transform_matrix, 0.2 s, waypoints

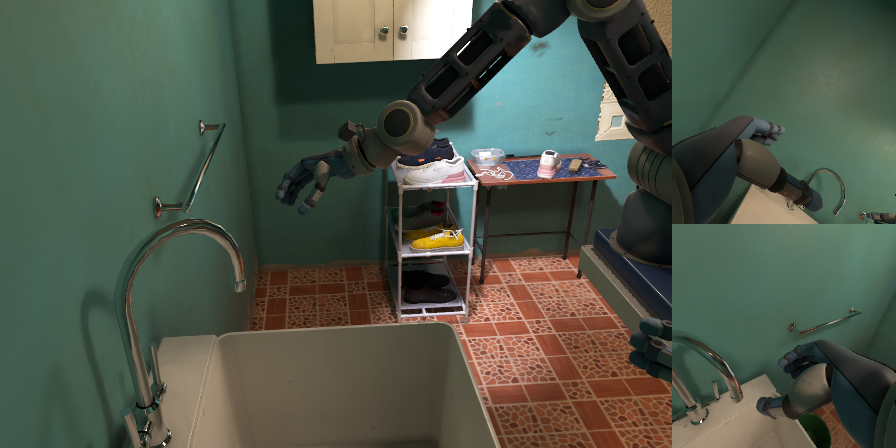R 841 -118 1195, 62 38 -68, 55 -83 3, 48, tips 13 9 104, 18 69 105, 3 70 105, -10 70 102. L 504 361 1285, 63 -78 6, -76 -63 -17, 81, tips 13 10 103, 18 -89 104, 3 -89 105, -11 -90 102. Camera 794 755 1585, -2 -89 -45, -100 4 -4
right matrix: 0.559 0.552 0.619 0.841 0.397 -0.833 0.384 -0.118 0.728 0.031 -0.685 1.195; gripper: 0.048; thumb: 0.013 0.009 0.104; index: 0.018 0.069 0.105; middle: 0.003 0.070 0.105; ring: -0.010 0.070 0.102
left matrix: -0.167 -0.761 0.626 0.504 -0.060 -0.626 -0.777 0.361 0.984 -0.167 0.059 1.285; gripper: 0.081; thumb: 0.013 0.010 0.103; index: 0.018 -0.089 0.104; middle: 0.003 -0.089 0.105; ring: -0.011 -0.090 0.102

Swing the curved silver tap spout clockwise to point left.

right matrix: 0.571 0.610 0.549 0.881 0.450 -0.792 0.412 -0.108 0.686 0.012 -0.727 1.168; index: 0.018 0.070 0.105; middle: 0.003 0.069 0.105
left matrix: -0.168 -0.762 0.626 0.504 -0.060 -0.626 -0.778 0.361 0.984 -0.169 0.060 1.285
